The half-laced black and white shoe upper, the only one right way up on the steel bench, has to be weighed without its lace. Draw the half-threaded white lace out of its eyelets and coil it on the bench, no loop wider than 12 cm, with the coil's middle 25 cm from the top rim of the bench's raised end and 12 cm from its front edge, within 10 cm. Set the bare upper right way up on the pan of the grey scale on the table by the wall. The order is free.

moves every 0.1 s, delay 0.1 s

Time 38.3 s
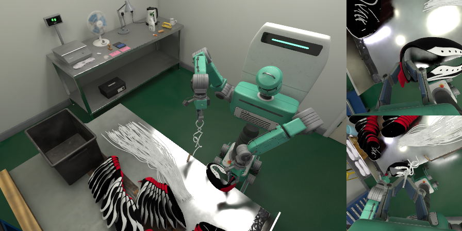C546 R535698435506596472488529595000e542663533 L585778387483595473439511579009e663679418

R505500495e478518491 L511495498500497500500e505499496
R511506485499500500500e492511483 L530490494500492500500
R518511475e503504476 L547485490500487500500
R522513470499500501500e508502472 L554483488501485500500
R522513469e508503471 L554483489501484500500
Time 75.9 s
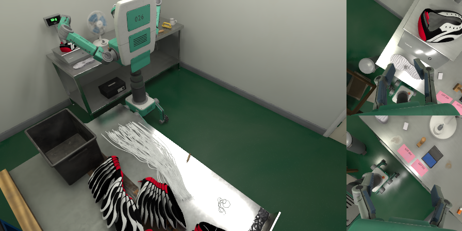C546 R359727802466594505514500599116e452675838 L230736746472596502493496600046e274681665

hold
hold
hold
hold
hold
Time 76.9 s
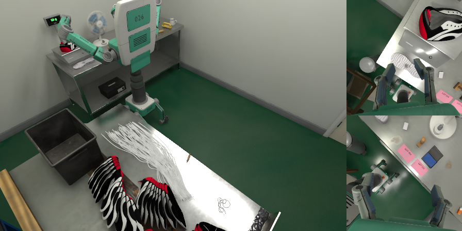C546 R359727802466594505514500599116e452675838 L230736746473596502493496600046e274681665

done
